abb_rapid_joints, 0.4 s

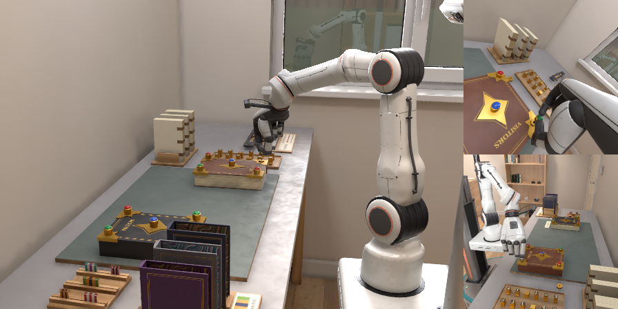R joints 48 1 108 -33 41 26, 432 -456 891, 3 -3 -100, 35 -94 4, 4, tips 24 47 155, 25 81 158, 10 64 89, -15 61 80, -31 59 72. Torso joints 301. Base. Camera 297 1259 1423, 13 -95 -30, -99 -14 1
MoveAbsJ [47.8,0.8,108.3,-33.2,41.4,25.7], vmax, fine, tool0;
g_MoveTo 3.8;
Set_thumb [24.1,47.0,155.3];
Set_index [25.5,80.6,158.4];
Set_middle [9.6,63.6,89.3];
Set_ring [-14.6,60.6,80.3];
Set_little [-31.2,59.4,72.4];
Set_torso [300.6];
Set_base [0.0,0.0,0.0];

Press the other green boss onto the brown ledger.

MoveAbsJ [47.5,0.8,109.1,-34.8,40.5,27.6], vmax, fine, tool0;
g_MoveTo 0.6;
Set_thumb [27.1,63.6,147.2];
Set_index [28.8,64.3,149.0];
Set_middle [9.5,63.6,89.1];
Set_ring [-14.6,61.6,79.3];
Set_little [-30.6,59.4,72.1];
Set_base [0.0,0.1,0.0];
